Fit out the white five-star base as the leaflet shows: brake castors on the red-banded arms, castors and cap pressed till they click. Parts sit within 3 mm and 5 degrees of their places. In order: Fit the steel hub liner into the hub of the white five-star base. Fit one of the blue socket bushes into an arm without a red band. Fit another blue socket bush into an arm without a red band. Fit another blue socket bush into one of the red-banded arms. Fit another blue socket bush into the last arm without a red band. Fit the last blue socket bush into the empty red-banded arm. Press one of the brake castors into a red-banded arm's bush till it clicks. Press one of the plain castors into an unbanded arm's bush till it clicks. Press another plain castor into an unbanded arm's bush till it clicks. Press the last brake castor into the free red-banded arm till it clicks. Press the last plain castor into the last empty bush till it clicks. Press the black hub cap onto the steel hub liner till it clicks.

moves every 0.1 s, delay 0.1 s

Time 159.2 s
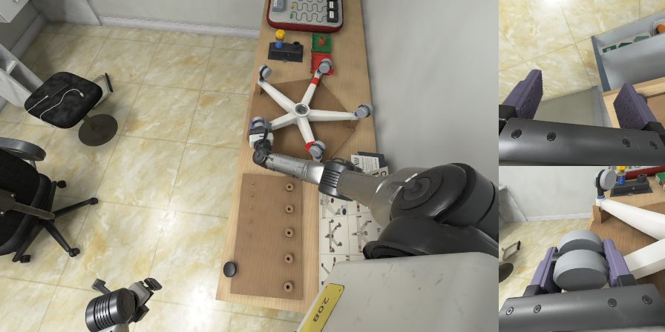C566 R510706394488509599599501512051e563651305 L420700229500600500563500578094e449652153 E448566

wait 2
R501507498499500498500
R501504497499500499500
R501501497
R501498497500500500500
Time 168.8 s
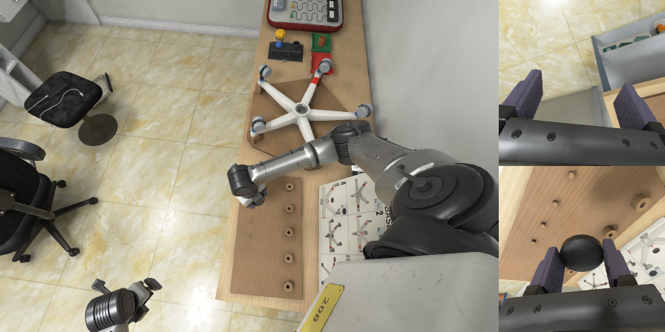C566 R507703308529596497572480567052e570635326 L420699229500600500563500578094e449652153 E448566

hold
hold
R500500499500501500500
hold
hold
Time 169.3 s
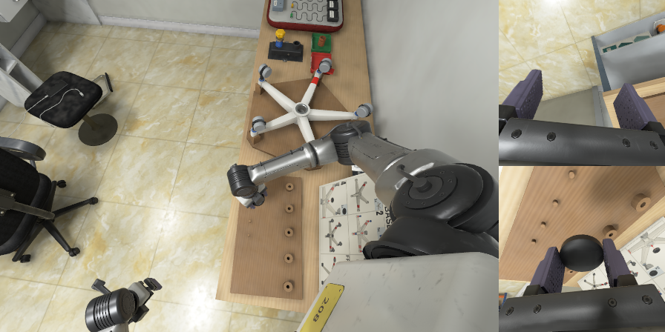C566 R507703307529596497572480566052e570635326 L420699229500600500563500578094e449652153 E448566

hold
B502496500
B508486500
R500500502 B516472500
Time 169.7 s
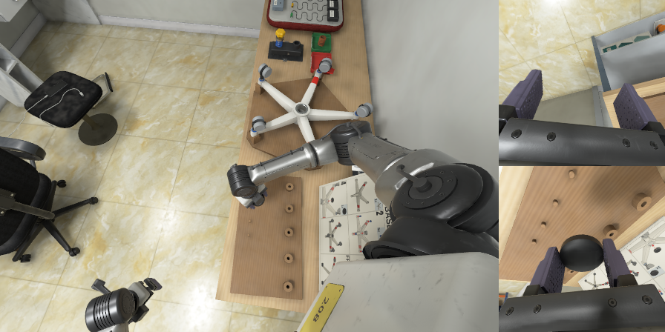C566 R507703307529596497572480566052e570635325 L419699229500600500563500578094e449652152 E448566

B522462500
B524459499
B521464499
B515476500
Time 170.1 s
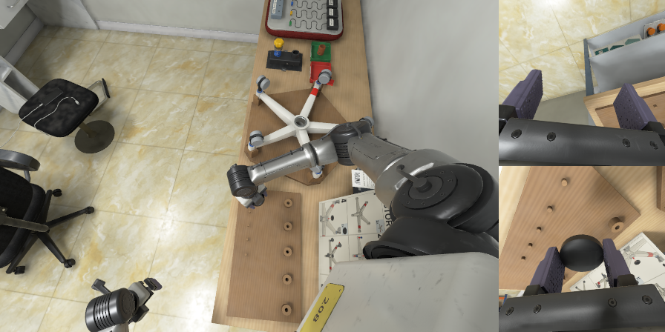C566 R507703308529596497572480566052e569635323 L420699229500600500563500578094e448652150 E448566

hold
hold
hold
hold
